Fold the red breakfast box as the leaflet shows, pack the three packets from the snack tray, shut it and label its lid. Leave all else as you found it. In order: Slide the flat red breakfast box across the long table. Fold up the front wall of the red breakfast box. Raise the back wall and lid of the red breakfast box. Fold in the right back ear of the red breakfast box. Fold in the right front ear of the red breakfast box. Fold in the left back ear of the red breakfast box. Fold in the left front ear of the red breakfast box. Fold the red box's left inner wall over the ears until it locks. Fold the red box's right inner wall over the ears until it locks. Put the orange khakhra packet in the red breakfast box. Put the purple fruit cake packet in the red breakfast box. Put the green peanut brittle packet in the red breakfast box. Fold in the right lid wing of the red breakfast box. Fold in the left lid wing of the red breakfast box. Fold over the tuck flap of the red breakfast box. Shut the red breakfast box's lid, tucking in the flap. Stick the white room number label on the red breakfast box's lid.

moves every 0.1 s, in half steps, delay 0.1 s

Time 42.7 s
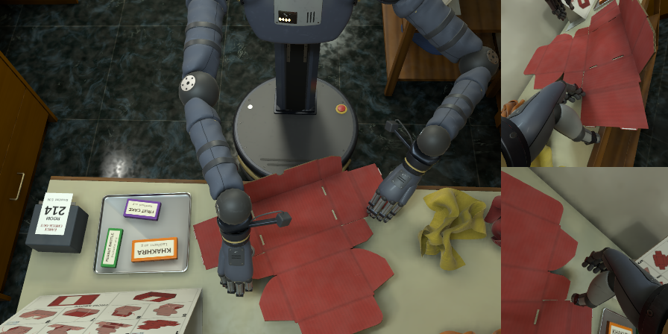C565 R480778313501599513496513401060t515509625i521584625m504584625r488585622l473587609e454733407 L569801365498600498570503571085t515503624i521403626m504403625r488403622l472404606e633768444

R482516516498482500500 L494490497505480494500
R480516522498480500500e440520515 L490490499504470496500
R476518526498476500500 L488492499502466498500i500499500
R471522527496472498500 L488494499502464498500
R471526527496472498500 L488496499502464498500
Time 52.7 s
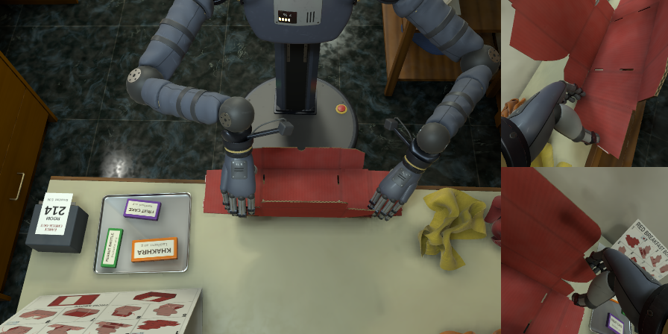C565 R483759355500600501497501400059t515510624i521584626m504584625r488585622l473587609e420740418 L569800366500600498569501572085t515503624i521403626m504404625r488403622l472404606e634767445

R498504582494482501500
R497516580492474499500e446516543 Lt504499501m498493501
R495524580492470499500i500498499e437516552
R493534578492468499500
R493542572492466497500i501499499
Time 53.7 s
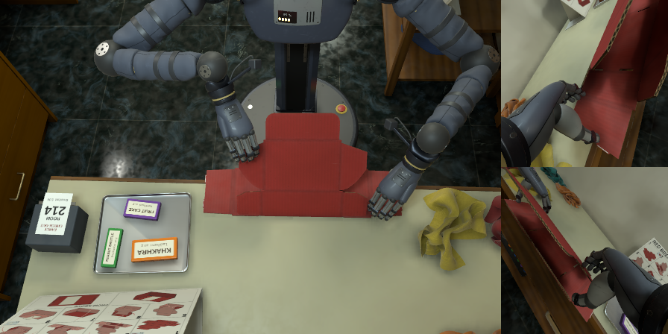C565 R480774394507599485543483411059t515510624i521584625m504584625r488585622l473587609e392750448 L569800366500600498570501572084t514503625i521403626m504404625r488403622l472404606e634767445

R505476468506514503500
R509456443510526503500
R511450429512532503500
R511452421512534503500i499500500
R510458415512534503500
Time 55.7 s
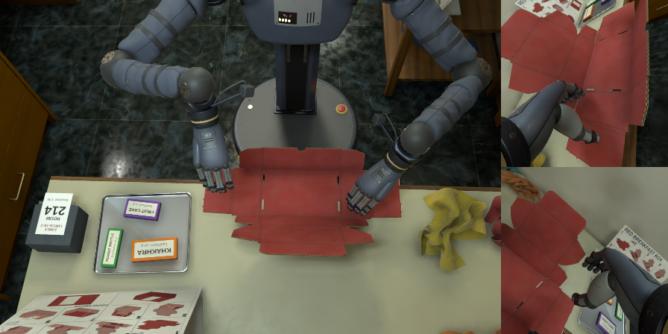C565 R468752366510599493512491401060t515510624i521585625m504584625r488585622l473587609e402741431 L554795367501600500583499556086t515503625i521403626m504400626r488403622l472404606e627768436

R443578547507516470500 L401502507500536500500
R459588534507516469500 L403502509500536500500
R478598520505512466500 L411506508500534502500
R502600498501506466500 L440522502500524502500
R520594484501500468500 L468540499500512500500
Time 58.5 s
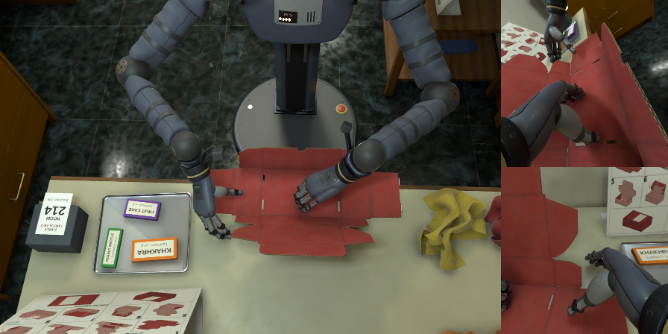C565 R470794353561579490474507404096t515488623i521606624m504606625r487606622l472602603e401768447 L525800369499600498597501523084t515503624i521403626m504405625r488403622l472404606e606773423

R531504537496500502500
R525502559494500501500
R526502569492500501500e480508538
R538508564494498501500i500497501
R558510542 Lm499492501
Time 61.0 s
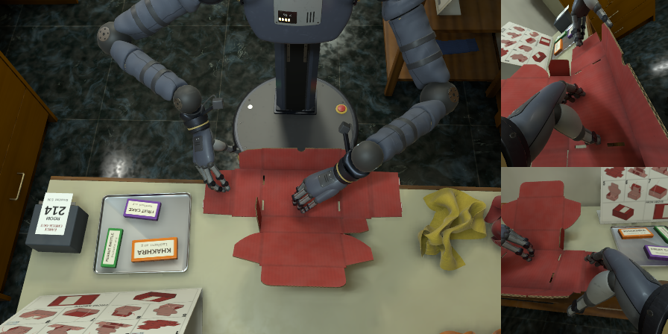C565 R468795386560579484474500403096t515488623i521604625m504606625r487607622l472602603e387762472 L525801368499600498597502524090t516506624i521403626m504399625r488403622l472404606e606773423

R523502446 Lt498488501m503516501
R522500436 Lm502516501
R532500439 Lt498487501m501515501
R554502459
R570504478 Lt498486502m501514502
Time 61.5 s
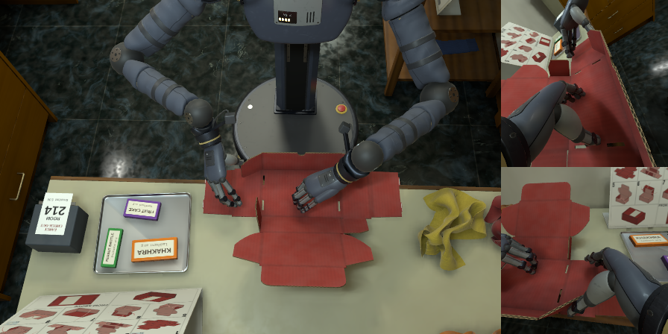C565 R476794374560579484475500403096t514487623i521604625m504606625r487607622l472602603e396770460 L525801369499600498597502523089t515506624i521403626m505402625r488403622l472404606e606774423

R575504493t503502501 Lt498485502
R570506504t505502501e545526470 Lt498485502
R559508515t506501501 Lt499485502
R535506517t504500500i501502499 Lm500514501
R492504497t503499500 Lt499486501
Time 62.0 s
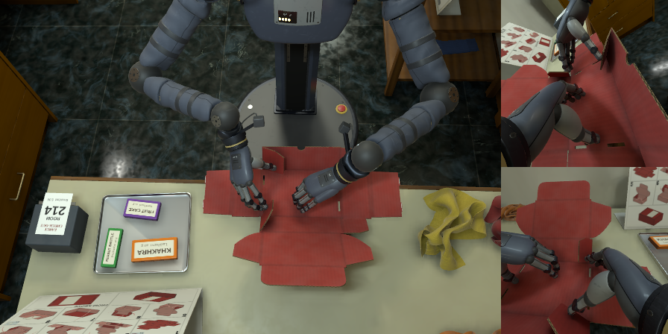C565 R494795373559579484475500403096t515490624i521604625m504606625r487607622l472602603e408778451 L524800368499600498597502523086t515504624i521403626m505403625r488403622l472404606e606773423

R452500479t501498500i501503499
R420498479l500502499
R411498490t499498499i500503499
R422498495t498499500 Lt500489501
R446498497 Lt500490501
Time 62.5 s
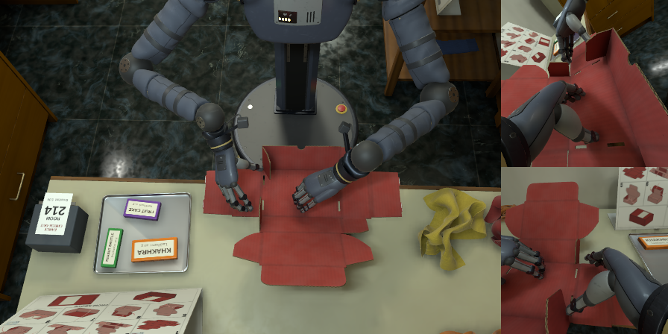C565 R480794372560579484474500403096t517488623i521606624m504606625r487607622l472604603e399772457 L524800369499600498597501523082t514501624i521403626m504405625r488403622l472404606e606773422

R474502496t498500500 Lt501491501
Lt501492501m500511501
Lt501493501
R502502496 Lm500510501
Lt502494501
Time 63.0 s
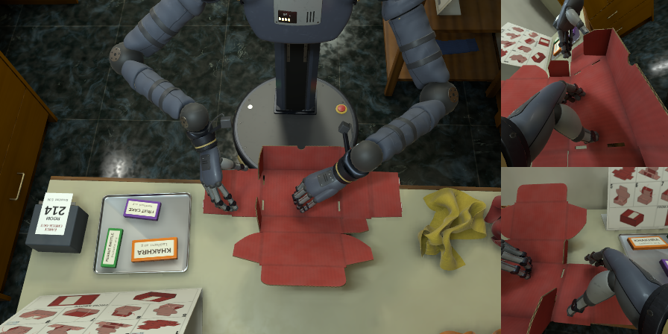C565 R473794372560579484474500403096t515488623i521605624m504606625r487607622l472604602e394768461 L524800369499600498597501523081t514500624i521403626m504405625r488403622l472404606e606773422

Rt500503501i500497501m500497500r500497500l500498501 L512536501t502497502i500498500m501507502r500497500l500497499
R505494494501490506500t500512501i500488501m500488500r500489500l500491504 L516516501t502505500i500494499m501499502r500490500l500493496
R507482495501478514500i500488501m500488500r500489500l500492504 L522494502506496499500t503508499i500494499m501496502l500492496
R510468497500468520500t500512500i500490499m500488500r500490499 L550474499510488501500t502511498i500494499m501496502
R512458501500460524500t500511500i500491499m500488500r500489500l500493503e496454459 L579458495512478503500t500509498m500495500
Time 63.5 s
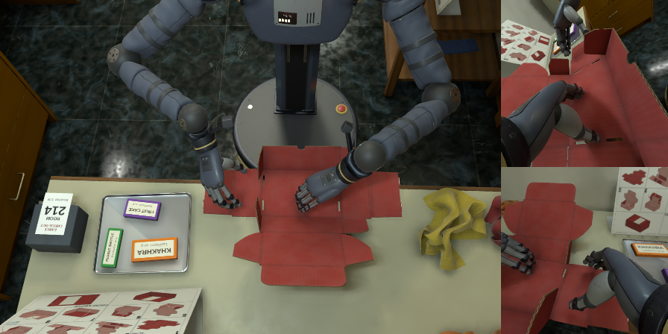C565 R474791371555583491485499401080t515499624i521593626m504595625r488596622l472597606e394766458 L527799369500600501597500524091t516505625i521397625m505401627r487394622l472397603e607773423

R514452503498454526500t500513500i500489500m500488500r500489500l500487503 L595454497514472505500m499494499
R514454503497452528500t500503500i500499500m500497500l500491502 L597458497515470507500m499495498
R520460502497454528500t500510500i500495500m500499500r500494500l500493501 L585470496515462511500t499501500
R528466499496454526500t500501500i500497500m500497500r500498500 L569482496515454515500m500498499
R546478500492452525500t500504500i500495500m500495500r500496500l500497500 L548494498512450519500
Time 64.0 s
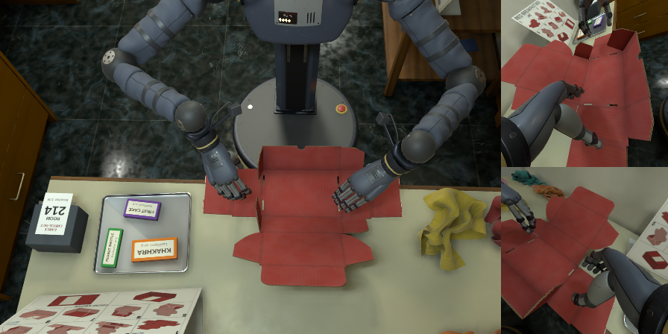C565 R477780373533594508528498404057t515512624i521584625m504585625r488583622l472584609e395756446 L551789368490599512585503553096t515512623i521394624m504394626r487393622l472395602e622767430

R564492500488452523500t500501500i500497500m500495500 L534502499510450521500
R574500499486454523500t500513499i500493500 L528508501510450521500
R578504499484454521500t500501500i500499500 L526508500510450521500
R576512499484454521500 L524506502510450521500
R570524500486454519500 L524506502510448521500
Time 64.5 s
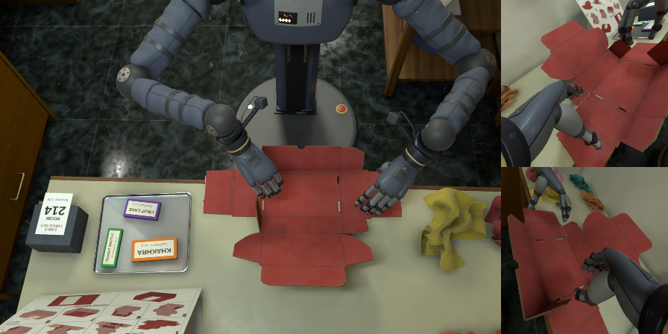C565 R495779372508599506568498426045t515518624i521577625m504580625r488580622l472582609e408753431 L559789368464593511550509586096t515512623i521394624m504394626r487393622l472395602e632769444

R546554500489464511500 L524506500510448519500
R520584498494478503500 L522508496512450519500
R502588498498488502500e503532512 L512512475518452520500
R498576500500492500500 L503516448526456518500
R498556498 L493518425533462517500
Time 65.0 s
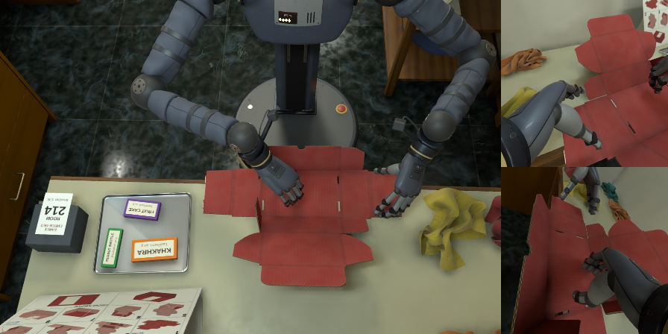C565 R503796372499600500584500445050t515515624i521579625m504580625r488580622l472582609e416759426 L564791364445583501503501600096t515512623i521394624m504394626r487393622l472395602e635772454

R498540498 L482520416533468513500
R498526500 L467514441523480508500
Rt499501500 L456508474510490503500
L454504500
R496526502502500500500i500502500 L456502516494500499500
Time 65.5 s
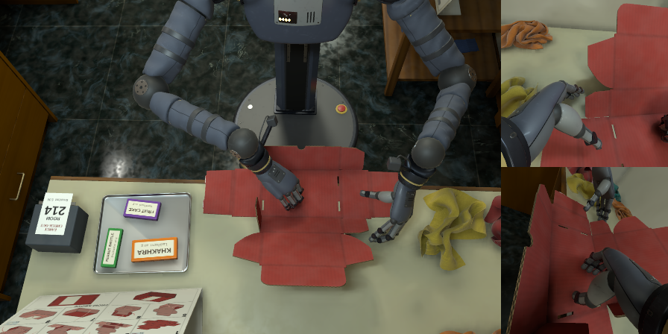C565 R503800371500600499584500446050t516513624i521578625m504579625r488580622l472582609e417761427 L555794350437577505484480597096t515512623i521394624m504394626r488393622l472395602e621777438

Rt499502500m500502500 L468504541486500497500
L480506566478500496500
Rt499502501i500503501m500502501 L477510578478502496500
Rt499503501 L463518579482502496500i498510504
L440522559i498515506
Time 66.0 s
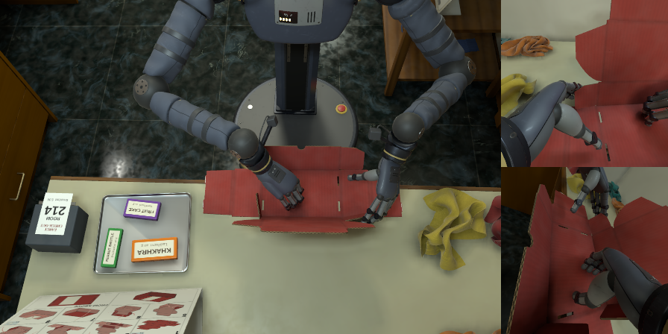C565 R503800371500600499585500447050t515513624i521578625m504579625r488580622l472582609e417761427 L549793364439579491482498598096t515512623i522388621m504393626r488393622l472395602e624781448

L432508524498502500500i499508503
Rt499502500i500503500 L428506501i500505502
Ri500504500 L428506491e449518465
Rt499503500 L438506480502504500500
L458506472i502501501
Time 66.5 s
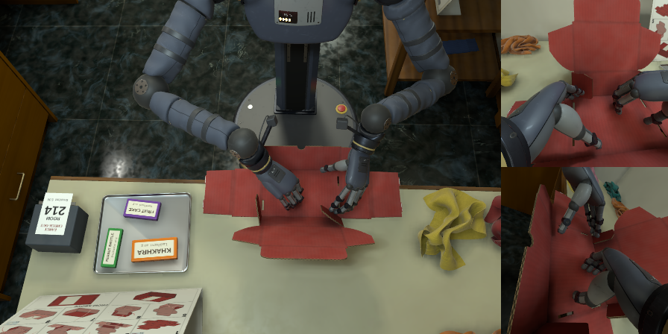C565 R503800372500600499585500447050t515514625i521579625m504580625r488580622l472582609e417761428 L531795369439579489482501598096t515512623i520399626m504394626r488393622l472395602e614789448

R498526500 L499504490i501497499
L537502511i501496499
L567500516i500495499
Rm500500501 L583498510
L590500504
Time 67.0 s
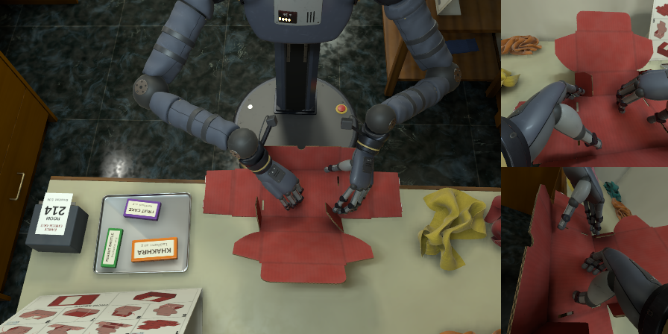C565 R503800372500600500585500447051t515514625i521580625m504580625r488580622l472582609e417761427 L538795370440579489483500599096t515512623i521396625m504394626r488393622l472395602e617788449

L592500502
Rt498503500 L596502505
Ri501501500 L597502513
L573504533
L539504552e549444559
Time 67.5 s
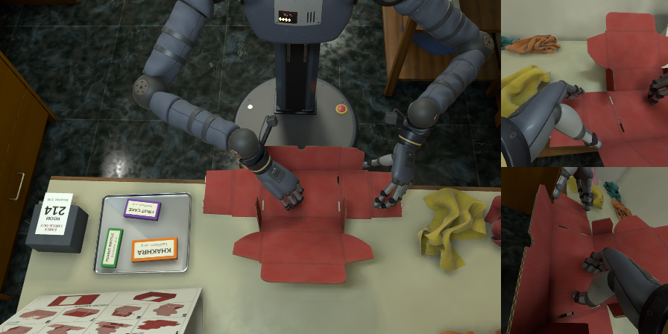C565 R503800371500600499585500447051t515513625i521581625m504579625r488580622l472582609e417761427 L564795373440579489483501599096t515512623i521396625m504394626r488393622l472395602e636774463

Rm500501500 L501502550
Rt498504499i500500501 L475502536
L461502514
Rt498504500i500499501 L458502496
Rt499505500i500499500 L465502469
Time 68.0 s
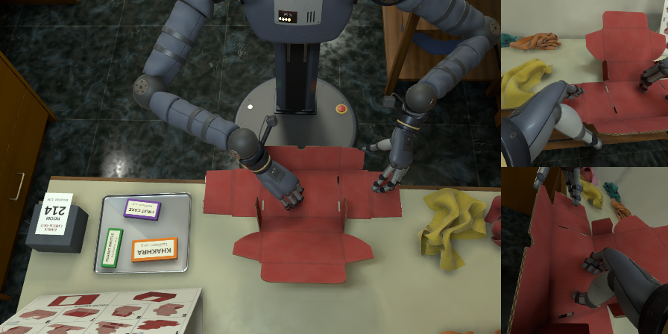C565 R503800371501600499584499447051t515514624i521580626m504580625r488580622l472582609e417761428 L560795383439579489483501599096t515512623i521396625m504394626r488393622l472395602e641770471

L475502443
L470502437
Ri500498500 L457502444
L441502464
Ri500498500m500499500 L431502484
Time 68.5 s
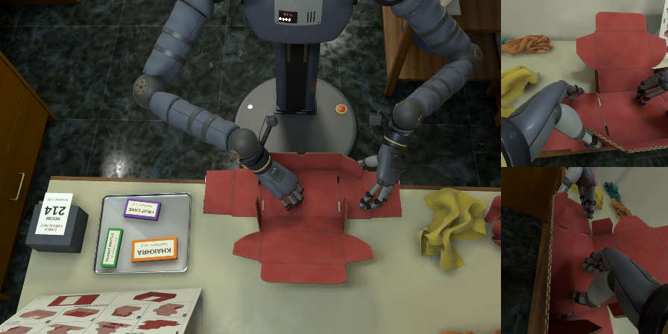C565 R503800371500600499585499447051t514514624i521581626m504580625r488580622l472582609e417761428 L550795371439579490484500599096t514513623i521396625m504394626r488393622l472395602e630780458

L430504500t504498501
Ri500497500 L433506510
Rt500506500 L442508519t510499501i500498499
Rm500501500 L462506525
L499504506
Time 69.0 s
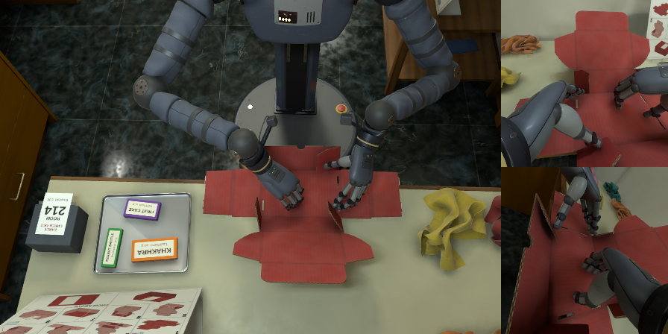C565 R503800371500600500585499447051t514513624i521580625m504579625r488580622l472582609e417761428 L534795373440579490484500599096t517510624i521396625m504394626r488393622l472395602e617788451

L538500479i501496499
Rt501506500 L571498470e553464511
L590496478t499502499i500497499e568454524
Ri499496499 L583496490t497501500e562456530
L563500494
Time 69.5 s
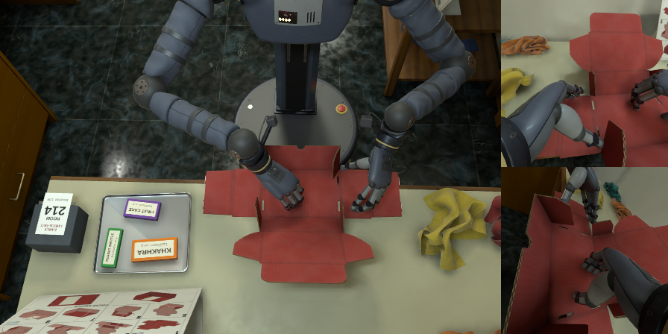C565 R503800371500600500585499447051t514514624i521580625m504580625r488580622l472582609e417761427 L549794370439579490483500599096t518512623i521395624m504394626r488393622l472395602e626782454

L533502495
Ri500498500 L511502495t499500500
Rt501506501i500499501m500499501
Ri500500501
hold
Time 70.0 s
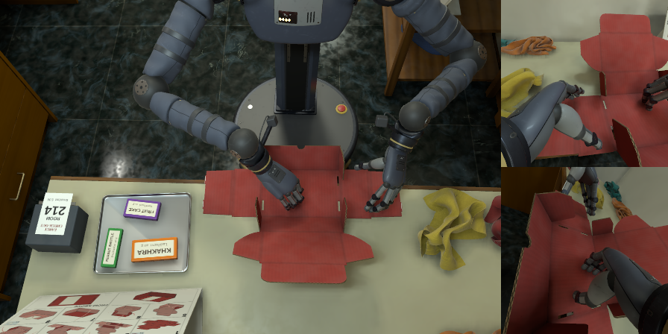C565 R503800371500600500585500447049t515514625i521577625m504580625r488580622l472582609e417761427 L555794370439579490483500599096t515513623i521395625m504394626r488393622l472395602e632778458

Rt501506500i500501500
Rm500499500 L498504496
Ri501502500 L499506494
hold
Ri501503500m500498500
Rt501505499
hold
L501502494500504498500t500494502i500506501m500506500r500506500l500504502
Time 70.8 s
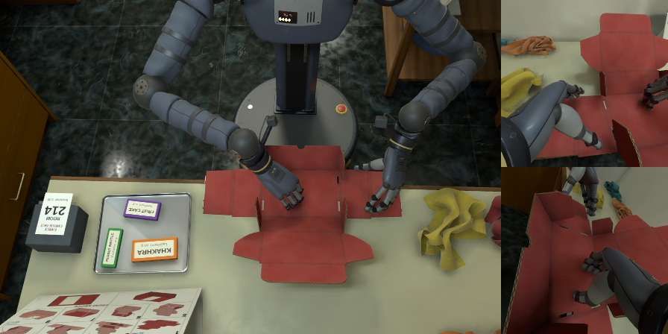C565 R503800371499600500585500447050t515515625i521578625m504580625r488580622l472582609e417761427 L555794369439579489483500599096t515513623i521395625m504394626r488393622l472395602e632778458

Ri500503501 L507502487498516496500t500488502i500512501m500512500r500512500l500509505
L516500481495528493500r500512500
L522498484493540491500t499489500i500506499m500511500r500511500l500506503
Rt502506500 L523496486491548489500t499491499i500507499m500511500r500512500l501509503
Ri499503500 L521492488491552489500t500491500i500510500m500512500r500512500l500511503
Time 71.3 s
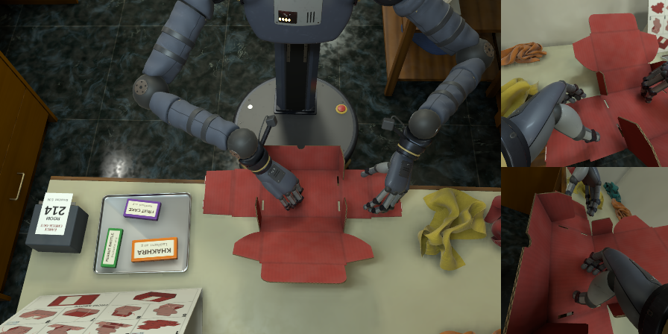C565 R503800371500600499585499447049t515514624i521578626m504579625r488580622l472582609e417761428 L558794367442582499503504600078t515500625i521408626m504406626r488407622l472404607e635772455

Rm499499500 L521492494491552489500t500489500i500510500m500511500r500510500
Ri499504500 L522494504489552489500t500495500i500501500m500501500r500503500l500505500
L523496514489554489500t500502500i500500499m500501500r500501500
Rt502505500 L525494516487554489500t500498500i500503500m500502500r500501500l500503500
L524496520482552494500t501490499i500506499m500505499
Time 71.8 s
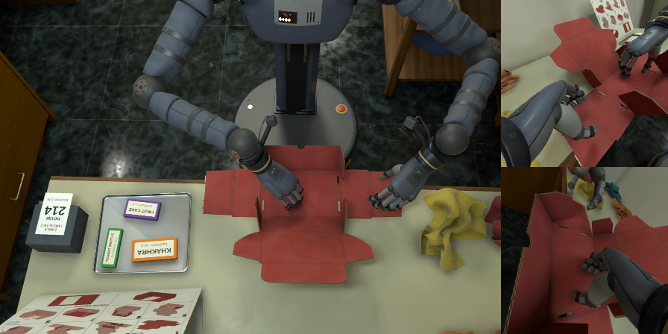C565 R503800372500600499585500447049t515515624i521579625m503579625r488580622l472582609e417761428 L565792369455588516551511585057t515489625i521416626m504417626r488419622l473416609e637765449

L528498527474546504500t500501500i500501500m500501500l500501500
Rm500500501 L533500533469540513500t500498500i500501500m500501500l500501500
L535502533466536519500t500502500
Rm501501501 L533504533464536521500
L533504533464536521500
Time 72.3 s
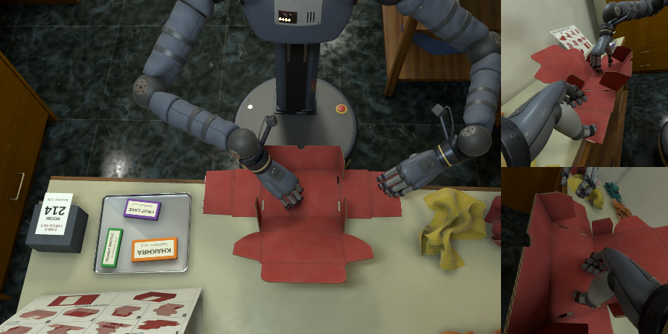C565 R503800372500600499585499447049t515514624i521579625m503578625r488580622l472582609e417761428 L573790377456589510579533552051t515486625i521421625m504421625r488420622l472418609e640766456

Rt502505501 L532516527466532523500
L523544512472524525500
L506564499478516526500
Ri501501500 L481562486486508521500
L464542481493504513500
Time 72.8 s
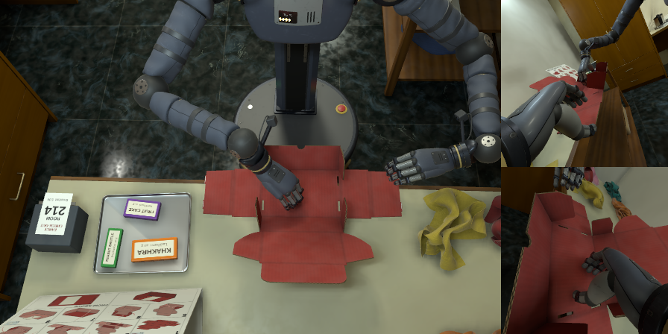C565 R503800371500600500585500447050t515515625i520581625m504578625r488580622l472582609e417761427 L579797383438578498577562518050t515486624i521421625m504421625r488420622l472418609e635776462

Ri501500500m500502500 L458504480498504504500
Rt502504499 L461470484498506498500
Ri500499500m499503500 L469442489496510496500
Ri500498500 L471426491496512496500t499499500
L467420491495514493500
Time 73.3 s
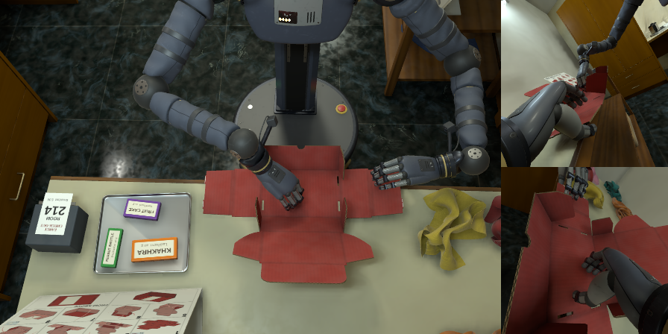C565 R503800371500600500585500447051t515514624i521582625m504579625r488580622l472582609e417761427 L569795379434575498575566511051t516487624i521421625m504421625r488420622l472418609e629780456

Rt501505500i500498501m500502501 L457426492495514493500
Ri500497501 L446434493494512495500e492482457
L436442492496510496500t500498500e488484457
Ri500497500 L430450494498506496500
L424458495498502496500t500497500
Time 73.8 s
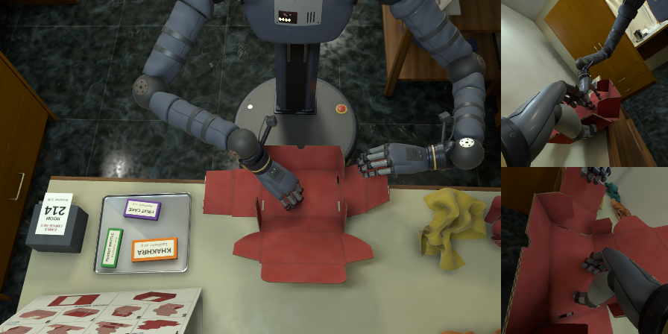C565 R503800371501600499585499447052t515514624i521581626m504580625r488580622l472582609e417761428 L556776378438579502579562498051t515487624i521421625m504421625r488420622l472418609e628775445

Ri500496499 L418470496500500496500
Rm500501500 L416486498500500496500t499497500
L416508498500500496500
Ri500498500 L422522499498500496500
Rt501506501m500500501 L434526498498500496500
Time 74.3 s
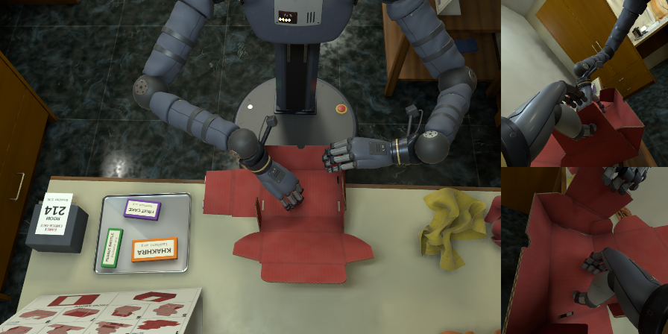C565 R503800371500600499585500447050t515514624i521578625m504580625r488580622l472582609e417761427 L534770378442582502581558497049t515485625i521421625m504421625r488420622l472418609e619775435

L458522498
L505508494500498500500
Ri500501500m500499500 L549496490498498500500
Ri500502500 L579486489496498502500t500501500
L593482489496496502500e550478529
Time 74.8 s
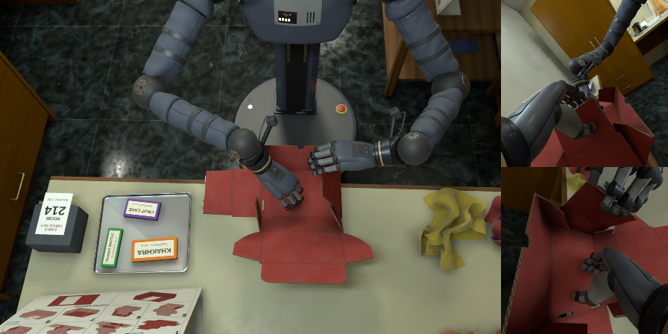C565 R503800371500600500585500447049t515515625i521577625m504581625r488580622l472582609e417761427 L530772378444583500583556497048t515484624i521421625m504421625r488420622l472418609e617776434

Rt501505499 L600480487498496502500e550474529
R498520502m500498500 L600484487498498502500t500501500e544476528
R498498502i500502500 L601492491496498500500
R498468502 L592498502496496496500
R498428500t500499500 L565502534501492486500
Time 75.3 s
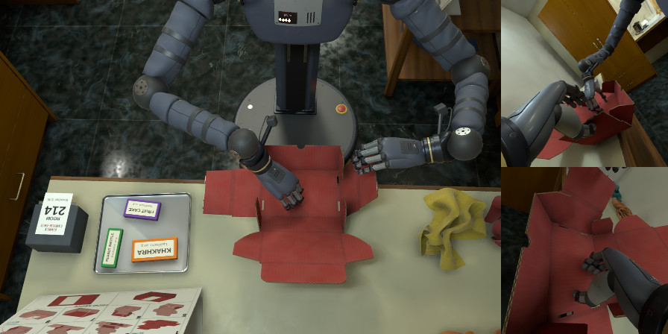C565 R503800372499600500585501447047t516517624i521579625m504580625r488580622l472582609e417761427 L557768375443582495582557497049t514485624i521421625m504421625r488420622l472418609e629770442

R494408499498500496500t499496500 L532502567504490478500
R482416496499496488500i500499500m500501500 L494504588507488472500
R467440491500492476500t499497500 L465508591509486473500
R449474483500490460500 L446514585510486477500
R440502480498488452500 L433522574508488481500
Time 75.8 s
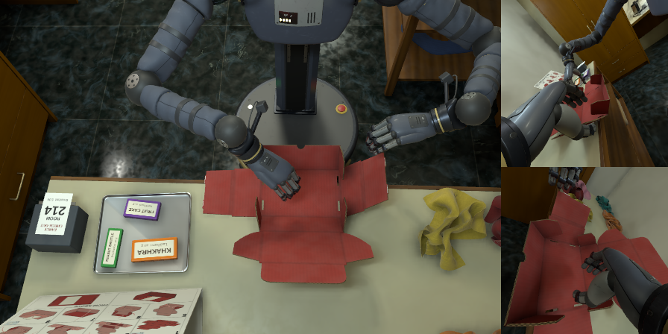C565 R500780370509600500586492449049t515515624i521579625m504579625r488580622l472582609e412755427 L563769393461592494591540508049t514485624i521421625m504421625r488420622l472418609e643761457

R434514478499486450500 L423532555505488488500
R436516476499486450500 L416538540503488494500
R440516476499488450500 L413544532502490498500
R446514481498488454500 L413544530500490500500
R455510486497490464500 L413544530500490498500
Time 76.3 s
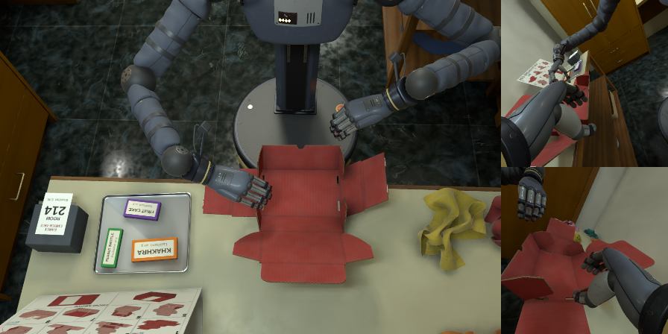C565 R484782365553585502578452460050t515515624i521579625m504580625r488580622l472582609e406767441 L543778407472596494594529520049t514485624i521421625m504421625r488420622l472418609e641764456

R471508491498494476500 L413542528500490498500
R488504495499496488500 L413546526498490500500
L420554521498490502500
R500500500 L431568512497494506500
L438574500497498508500
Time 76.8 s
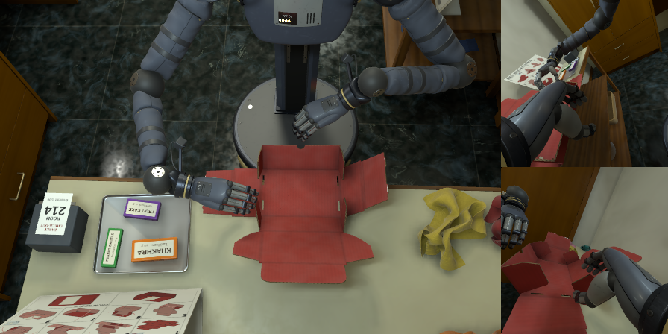C565 R478783362569572504569437465050t515515624i521579625m504580625r488580622l472582609e410773442 L519791415473596492591528529049t514485624i521421625m504421625r488420622l472418609e623783450

L434564496497500508500
L432544494497500506500
R500500500 L440518496
L454498498
L478494498
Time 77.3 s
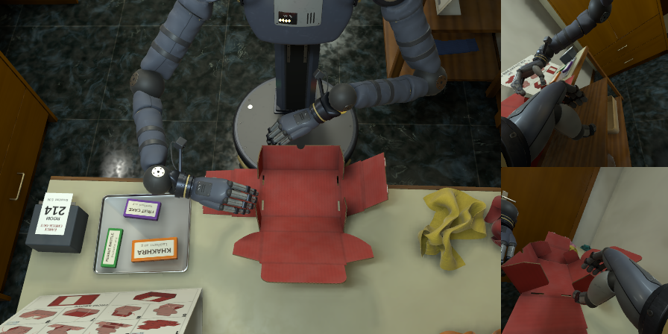C565 R478783362569573504569437464050t515515624i521579625m504580625r488580622l472582609e410773442 L501805414468594490590534529049t514485624i521421625m504421625r488420622l472418609e608795452

L496498500
hold
hold
hold
hold
R500500504 L500498502
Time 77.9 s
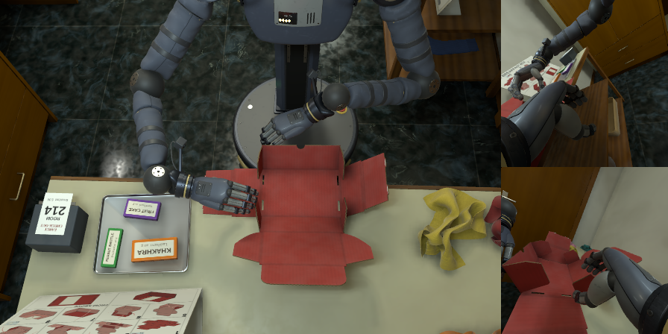C565 R478783362569573504569437464050t515515624i521579625m504580625r488580622l472582609e410773442 L498804414468594490589534529049t514485624i521421625m504421625r488420622l472418609e605796451

hold
R500498504 L500498502
hold
hold
hold
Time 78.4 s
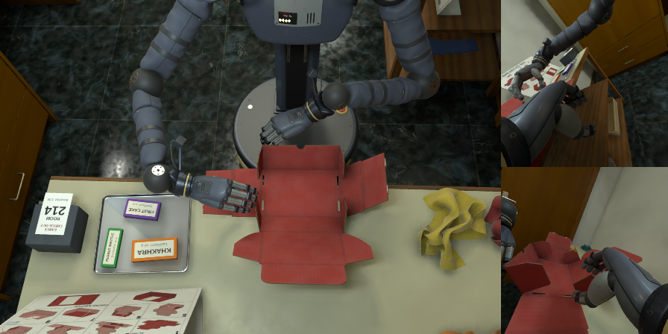C565 R478783363569573504569437464050t515515624i521579625m504580625r488580622l472582609e409773442 L498804414468594490589534529049t514485624i521421625m504421625r488420622l472418609e605796451

Rt503501501i500503500
Rt526513500i501516499m500509502r500504500
Rt548536488i503536493m500533501r499516501l498507498
Rt550558471i505552480m500555491r497543492l493521493
Rt525568457i504542478m501554482r496550485l491531485
Rt494558459i503527480m501535482r496544478l491530481
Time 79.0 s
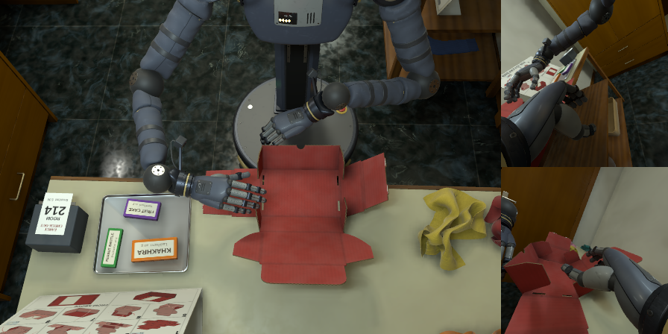C565 R478783363569573504569437464052t570557607i525624614m504623623r486610620l468596605e409773442 L498804414468594490589534529049t514485624i521421625m504421625r488420622l472418609e605796451

Rt484535474i501512489r498519487l495518486
Rt489513491i501507493m500510490r499508493
Rt494504498m500507492r499504495l499505495
R506510499r499505494
R516530499t497501501r500503496e508506499
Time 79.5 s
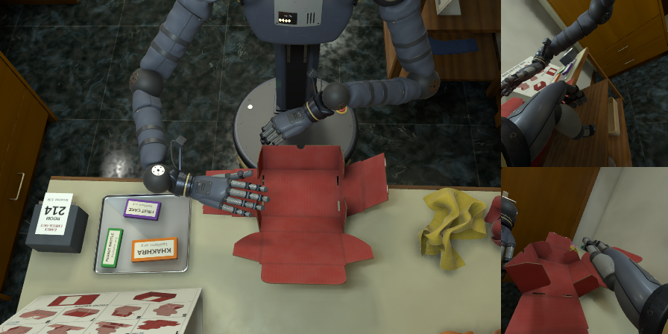C565 R478783363569573504569437464030t557603575i527644597m504652603r482642601l461622587e409773442 L498804414468594490589534529049t514485624i521421625m504421625r488420622l472418609e605796451

R528552499t499501500l499501498
R539566496l500500499
R539568494
R529556493
R518542496
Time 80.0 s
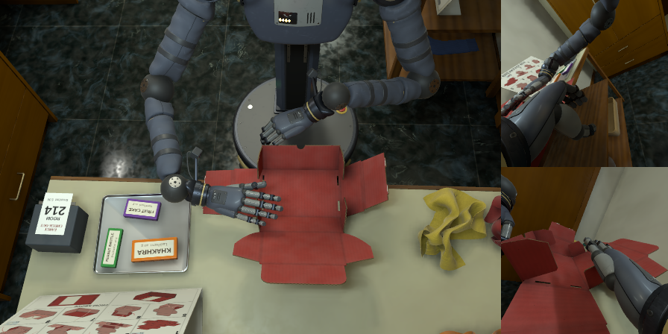C565 R487798362569572505569437464029t556604574i527644597m504653602r483645598l460623585e416778441 L498804414468594490589534529049t514485624i521421625m504421625r488420622l472418609e605796451

R508530499l500500501
R501526506 L500498498
R501520514m499499502 L501492492
R502514522l500500499 L499486484
R502512524l499501498 L499484484
